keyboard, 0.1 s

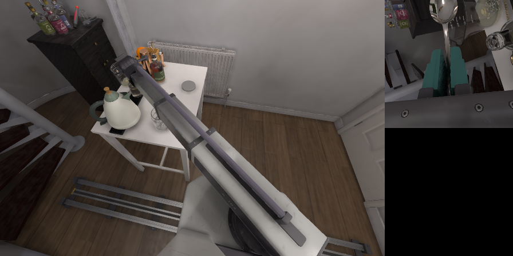R -362 487 697, -46 50 74, 46 84 -29, 9. Base. Camera 1631, 0 85 53, 100 0 0

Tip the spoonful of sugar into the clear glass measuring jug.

> d23 s8 i2 l4 x9
